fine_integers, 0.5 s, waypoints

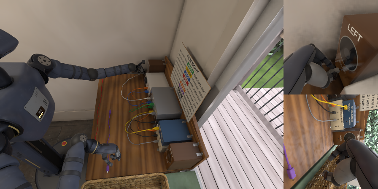R 456 -207 96, 30 -55 -78, 89 46 2, 16, tips 15 25 124, 15 69 125, 6 44 74, -10 40 66, -21 39 59. L 719 569 47, 63 0 -78, 0 -100 0, 0, tips 16 -36 123, 16 -56 125, 7 -45 63, -10 -43 56, -22 -42 51. Base. Camera 501 -439 870, 14 66 -74, 99 -12 9
45559,-20726,9587,13165,21451,-4402,1602,1526,2513,12401,1540,6864,12545,628,4366,7394,-968,4021,6591,-2095,3884,5936,71900,56902,4749,29612,-33,10479,0,1606,-3560,12338,1601,-5615,12543,651,-4494,6262,-991,-4337,5601,-2206,-4190,5087,0,0,0

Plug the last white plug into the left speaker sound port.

45671,-20696,9617,13080,21484,-4328,1599,1536,2466,12476,1533,6818,12538,619,4377,7416,-971,4025,6606,-2067,3886,5936,72930,56551,4721,29542,-194,10566,0,2181,-6869,10734,2404,-2106,10438,647,-4473,6202,-1015,-4274,5568,-2163,-4160,5027,5,0,-6
